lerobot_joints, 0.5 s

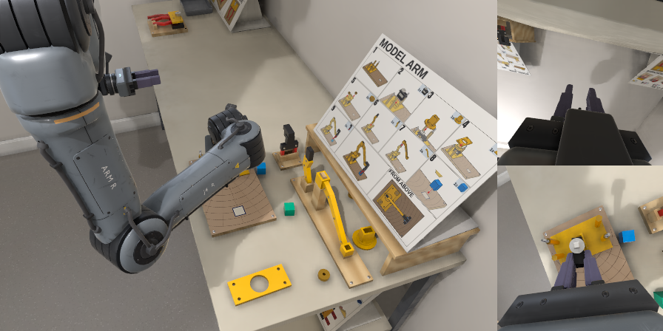R joints 0 12 -33 101 -69 -59 -152, 293 20 80, 3 41 -91, 98 -20 -6, 19. L joints -44 39 -34 76 75 38 -115, 177 434 111, 100 0 0, 0 100 -1, 29. Torso joints 562. Base. Camera 140 -680 793, 21 67 -71, 95 -30 1
{"right_j1.pos": 0.3, "right_j2.pos": 11.9, "right_j3.pos": -33.4, "right_j4.pos": 100.8, "right_j5.pos": -68.6, "right_j6.pos": -58.8, "right_j7.pos": -152.5, "right_grip.pos": 20, "left_j1.pos": -43.8, "left_j2.pos": 38.9, "left_j3.pos": -34.4, "left_j4.pos": 75.6, "left_j5.pos": 75.2, "left_j6.pos": 37.6, "left_j7.pos": -114.7, "left_grip.pos": 31, "t1.pos": 561.8, "forward.pos": 0.0, "left.pos": 0.0, "turn_left.pos": 0.0}

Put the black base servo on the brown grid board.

{"right_j1.pos": 8.2, "right_j2.pos": 18.5, "right_j3.pos": -45.2, "right_j4.pos": 96.6, "right_j5.pos": -59.6, "right_j6.pos": -45.0, "right_j7.pos": -162.4, "right_grip.pos": 0, "left_j1.pos": -43.7, "left_j2.pos": 38.8, "left_j3.pos": -34.4, "left_j4.pos": 75.4, "left_j5.pos": 75.2, "left_j6.pos": 37.7, "left_j7.pos": -114.6, "left_grip.pos": 31, "t1.pos": 562.4, "forward.pos": 0.0, "left.pos": 0.1, "turn_left.pos": 0.0}
